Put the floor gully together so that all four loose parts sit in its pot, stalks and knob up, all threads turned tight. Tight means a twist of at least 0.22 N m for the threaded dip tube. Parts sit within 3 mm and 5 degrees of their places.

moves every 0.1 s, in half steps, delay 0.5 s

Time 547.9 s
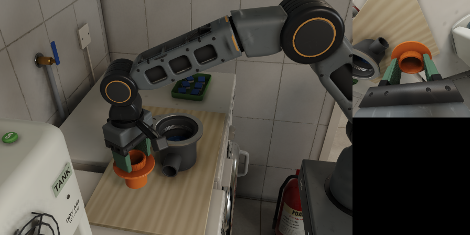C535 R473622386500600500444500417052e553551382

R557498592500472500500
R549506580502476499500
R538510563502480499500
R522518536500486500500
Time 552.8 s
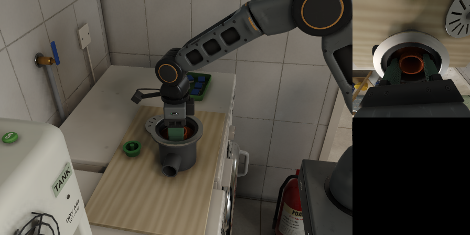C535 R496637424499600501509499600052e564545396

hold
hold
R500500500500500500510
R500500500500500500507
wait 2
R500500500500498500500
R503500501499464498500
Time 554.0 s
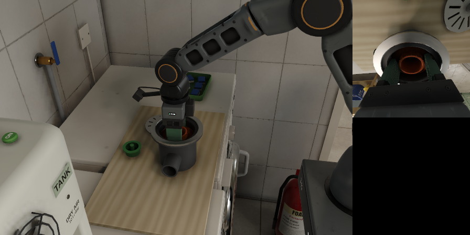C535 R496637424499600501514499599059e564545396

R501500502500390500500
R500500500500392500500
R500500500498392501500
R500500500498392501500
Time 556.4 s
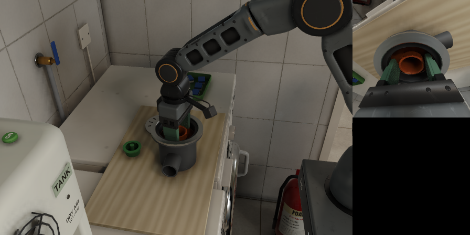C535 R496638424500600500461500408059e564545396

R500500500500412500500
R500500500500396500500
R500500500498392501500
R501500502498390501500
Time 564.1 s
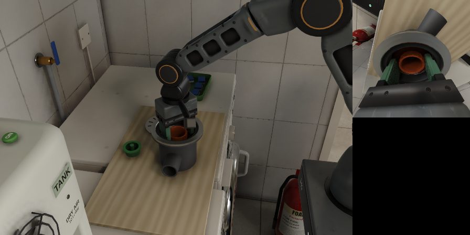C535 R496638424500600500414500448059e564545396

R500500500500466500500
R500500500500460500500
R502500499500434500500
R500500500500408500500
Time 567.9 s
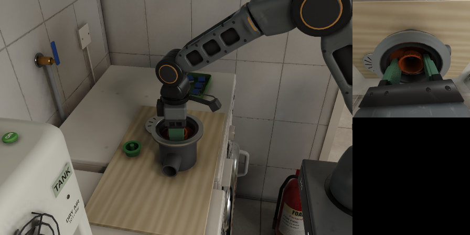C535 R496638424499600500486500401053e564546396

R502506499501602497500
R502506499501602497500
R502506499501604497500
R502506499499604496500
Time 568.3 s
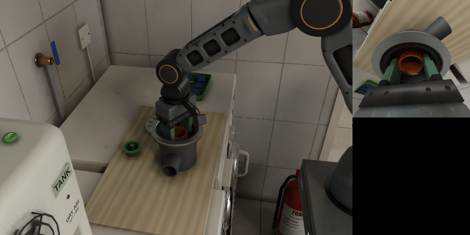C535 R496638424499600500422499437053e564546396

R502506499499600496500
R502506499499586496500
R502506499499570496500
R502506499498558497500
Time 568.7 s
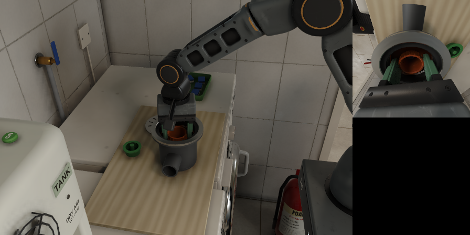C535 R496638424498600500400498507053e564545396

R502506499498552497500
R502506499498546497500
R502506499498542497500
R502506499498534497500
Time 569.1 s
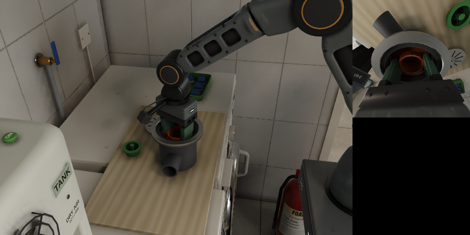C535 R496639424499600501426498568053e564545396

R502506499498526497500
R502506499497516499500
hold
hold
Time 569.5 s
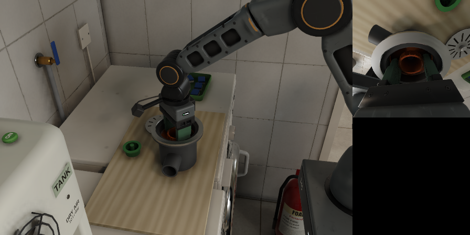C535 R496639424499600501455498589053e564545396

R500500500500500500500
hold
hold
hold
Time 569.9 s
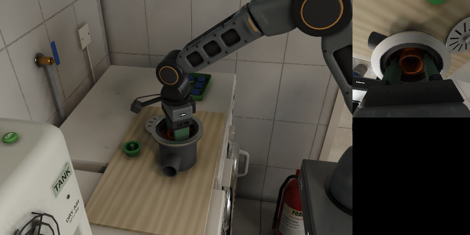C535 R496639424499600501468499595053e564546396

R500500500500500500510
R500500500500500500506
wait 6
R500484500497502499500
R498468501497504499486
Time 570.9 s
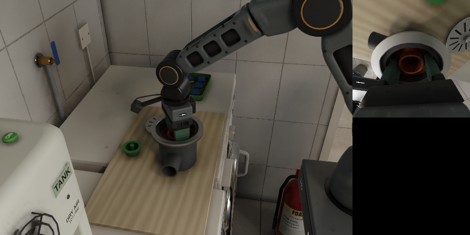C535 R496639424499600501468499595059e564545396

R483450504498508501500
R460446508499510506482
R430464514500512510500
R405488521498516511478
R392506522496518512500
R392516522497518514492
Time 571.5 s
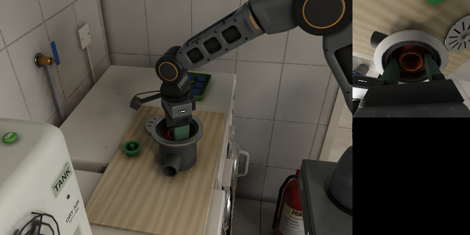C535 R496635424499600500469500595059e565545396

R405536521498520516500
R422558517498522516500
R447566511498518516500
R473562506499514513500
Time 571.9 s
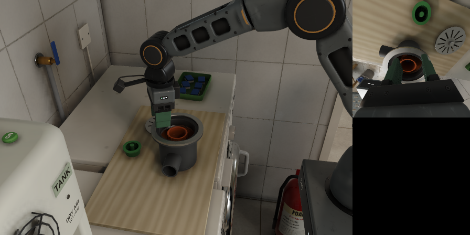C535 R483627427494600499478499598042e560549398

R491548501
R497534502501504504500
R498522501499502503500
R500512500
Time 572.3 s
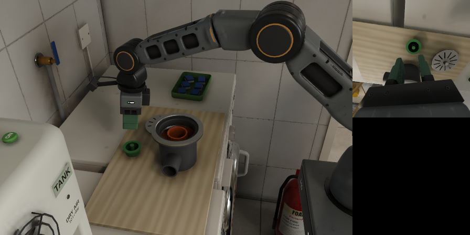C535 R462635431484599499493500600034e546562402

R500506500
R500504500
hold
R500502500
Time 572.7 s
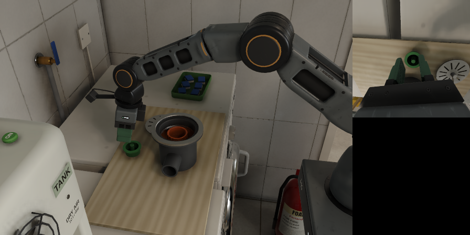C535 R459645432478598500499500600034e543566403

hold
hold
hold
R501514502500500500494
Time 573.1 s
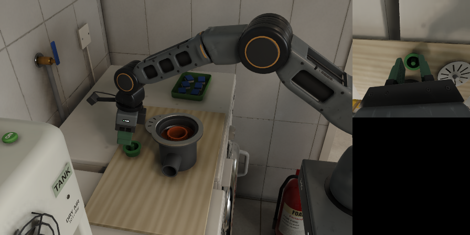C535 R459647432477597499500501600034e543567403

R501528502501500502490
R499532503
R500524500
R500514500
hold
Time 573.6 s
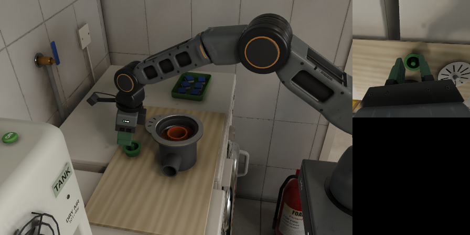C535 R458647432477597499500501600034e543567403

hold
R500500500499500498476
hold
hold
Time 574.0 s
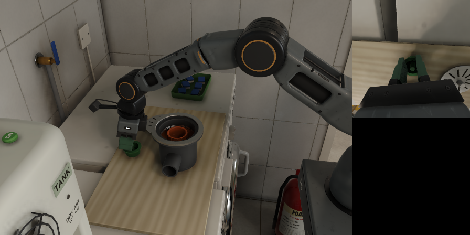C535 R459653432477597500500500600024e542569404

hold
hold
hold
R500482500
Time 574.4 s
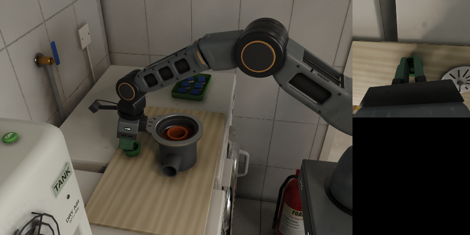C535 R459653432477597499500501600012e542569404

R500458500
R500426500501496502500
R503406501500494500500
R513394498500494500500
R529396493500492500500
R556412483500492500500
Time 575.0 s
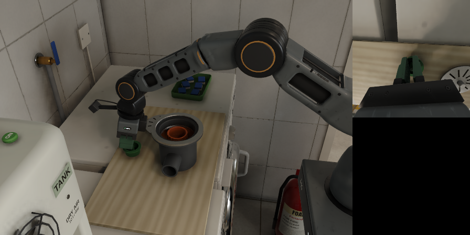C535 R459652432477597499500501600011e542569404

R579434478499492498500
R597460475499492498500
R605482473499492498500
R596498474500494500500
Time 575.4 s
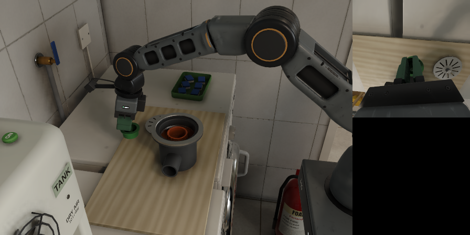C535 R460634432477597499497500600011e547562402

R577508479502496499500
R547520487501496497500
R521526495
R506524498
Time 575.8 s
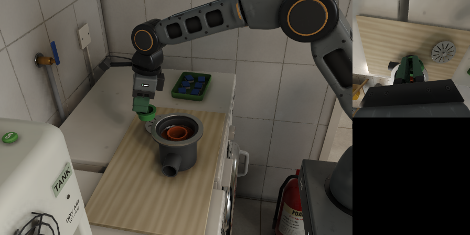C535 R475619428477597498491500600011e562547397

R502516499
R500508500
R500506500
hold
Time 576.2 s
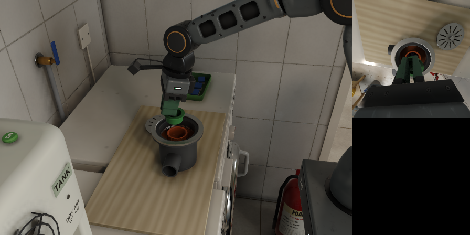C535 R491620423477597497487499599011e574540393

hold
R500500500
hold
hold
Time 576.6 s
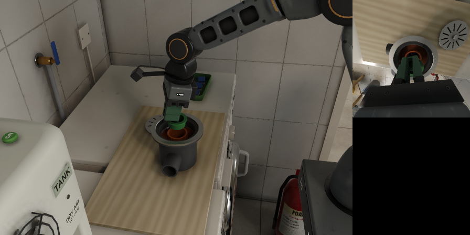C535 R492624423478597497486500599011e574540393

R498518501
R497534502
R497540502
R500536500
R502528499
R497526499
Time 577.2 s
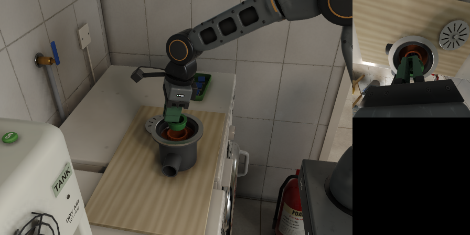C535 R492624423478597497486500599011e574540393

R498512501
hold
hold
R498500501498500501512
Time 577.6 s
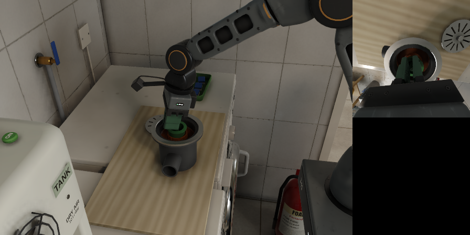C535 R492631423478597497486500599011e571542395

hold
hold
hold
hold
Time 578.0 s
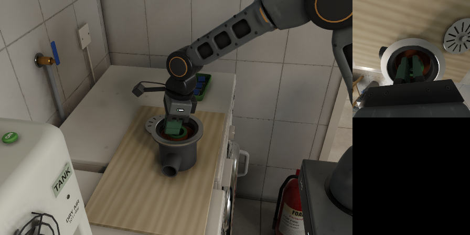C535 R492635423478597497486500599011e569542395

hold
hold
hold
R500480500
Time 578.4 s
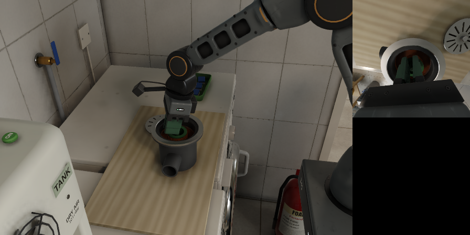C535 R492634423477597496486501599012e569542395

R498462504501500502511
R491458530501500509500
R484468562498500516513
R477482588496500519500
R476494601496500519515
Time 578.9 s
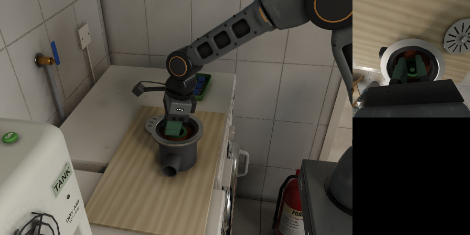C535 R492635423477597496486501599023e569542395

R474508604497502521500
R473520603497502524500
R476544589498500526500
R481564571498500526500
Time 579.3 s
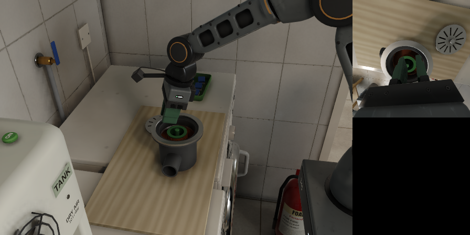C535 R490627430471596496486500599024e572542397

R486572543499502523500
R493566522498502518500
R497550507499502513500
R498534501500500507500
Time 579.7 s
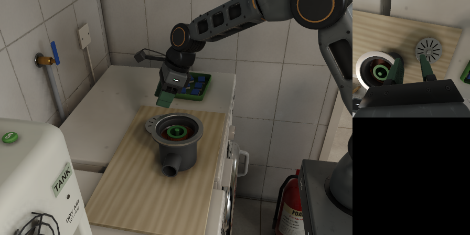C535 R485628451457590494487501599039e567548408

R500520500
R500512500
R500508500
R500506500
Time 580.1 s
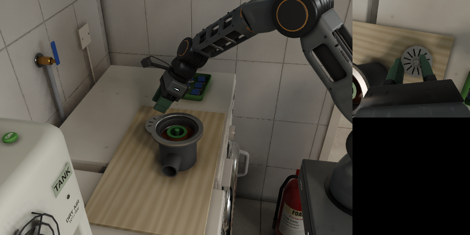C535 R481641462443582492487500599039e563556417

hold
R502502499
hold
hold
